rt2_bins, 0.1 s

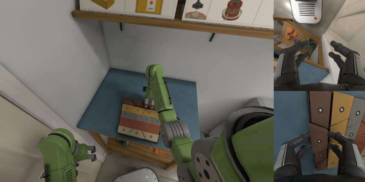R 497 -223 49, -10 6 -99, -86 50 12, 42, tips 19 -29 146, 18 29 146, -18 29 146, -18 -29 146. L 276 191 69, 0 0 -100, 0 100 0, 58, tips 19 37 146, 18 -37 147, -18 -36 146, -18 37 147. Base. Camera 104 -21 729, 59 -17 -79, -28 -96 0

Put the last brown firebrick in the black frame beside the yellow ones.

0 128 128 128 131 133 128 200 128 128 128 128 128 128 128 128 128 128 128 128 128 128 128 128 128 128 137 128 128 128 128 128 128 128 128 128 128 128 128 128 128 128
